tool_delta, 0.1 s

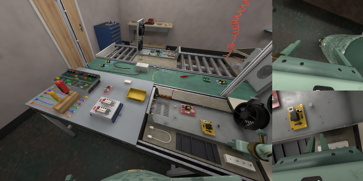R 558 593 149, 13 91 40, 95 0 -31, 18. L -328 797 -19, 9 92 37, 97 -1 -23, 110. Base. Head -2 45. Camera 1471, 0 71 71, 100 0 0

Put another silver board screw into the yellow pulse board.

R459525484500500500500 L500500500 B500500500
